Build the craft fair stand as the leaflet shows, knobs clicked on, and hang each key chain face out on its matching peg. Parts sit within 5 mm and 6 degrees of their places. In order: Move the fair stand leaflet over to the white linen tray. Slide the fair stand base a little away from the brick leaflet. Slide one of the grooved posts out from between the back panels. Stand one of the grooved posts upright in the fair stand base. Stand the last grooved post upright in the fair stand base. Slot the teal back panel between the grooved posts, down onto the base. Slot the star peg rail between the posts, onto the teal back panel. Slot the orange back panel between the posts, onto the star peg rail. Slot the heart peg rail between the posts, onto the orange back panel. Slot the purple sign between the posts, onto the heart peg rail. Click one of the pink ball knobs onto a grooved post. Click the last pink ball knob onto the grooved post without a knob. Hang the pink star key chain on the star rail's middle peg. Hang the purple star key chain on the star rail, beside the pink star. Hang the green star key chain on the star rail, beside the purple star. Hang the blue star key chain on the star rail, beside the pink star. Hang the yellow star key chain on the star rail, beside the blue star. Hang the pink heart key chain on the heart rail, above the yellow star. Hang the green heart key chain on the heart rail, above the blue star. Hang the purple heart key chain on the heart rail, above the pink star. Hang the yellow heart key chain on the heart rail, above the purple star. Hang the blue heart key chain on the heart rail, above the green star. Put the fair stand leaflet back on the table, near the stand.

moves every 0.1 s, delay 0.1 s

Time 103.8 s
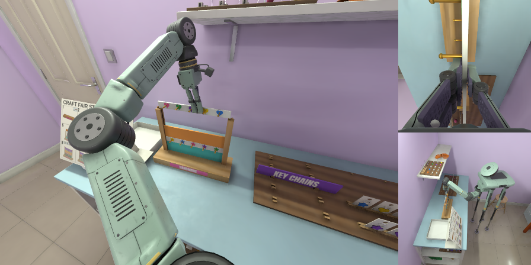C536 R499559373520598494532500595005e449544309 E503536

R500507500
R500504500
hold
hold
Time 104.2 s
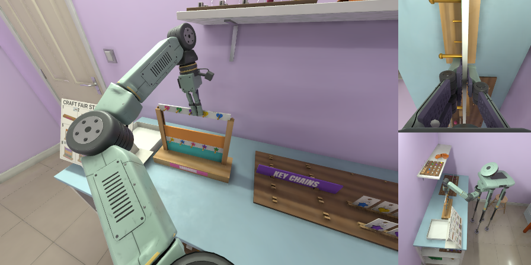C536 R499562373520598494532499595005e447546308 E503536

R500511500
R500524500500500501500
R500532500
R501533500e488510494
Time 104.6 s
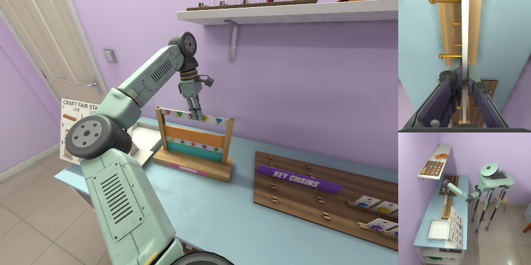C536 R500569373520598494532500595005e446549308 E503536

R500529500e490502491
R500522500e493502494
R500516500
R500510500500500500516
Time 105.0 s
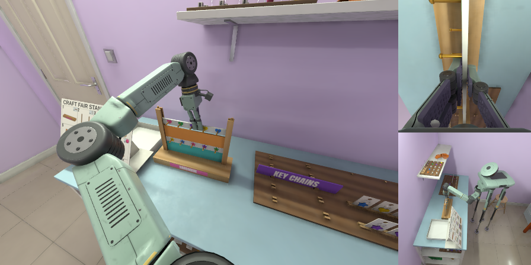C536 R500580373520598493532500595005e441552306 E503536

hold
R500501500
R500500500
hold
